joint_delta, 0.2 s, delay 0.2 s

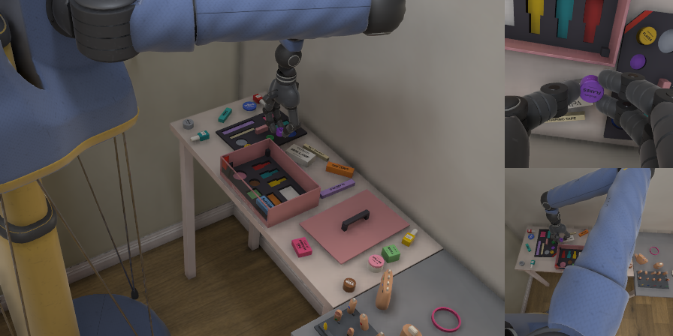R joints 90 29 -122 105 -59 -8 75, 680 -138 126, 0 0 -100, 3 100 0, 16, tips 0 -20 176, 15 19 177, -15 19 178. Torso joints 924. Camera -453 -1245 1325, 51 56 -65, 76 -65 4

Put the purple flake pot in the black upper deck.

R454415498445520485430486t500509496i500493498m500493498 T507
